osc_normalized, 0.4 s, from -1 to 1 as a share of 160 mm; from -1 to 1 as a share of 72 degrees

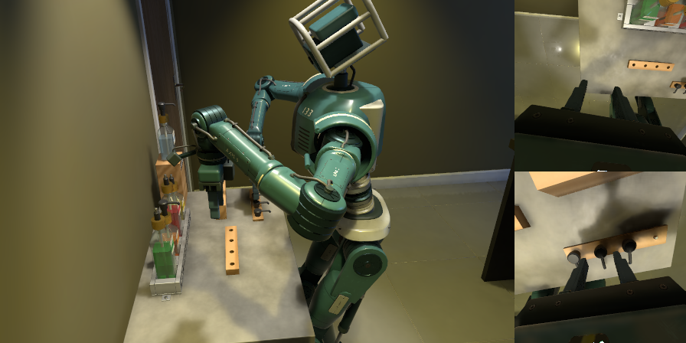R 298 -178 73, 0 0 -100, 15 -99 0, 46. L 338 346 331, 0 0 -100, 0 -100 0, 46. Base. Camera 168 1142 821, 8 -89 -45, -100 -8 -3

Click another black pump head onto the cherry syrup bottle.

[-0.001, -0.002, -0.022, 0.000, 0.000, 0.000, 0.16, 0.000, 0.000, 0.000, 0.000, 0.000, 0.000, 0.16, 0.000, 0.000, 0.000]
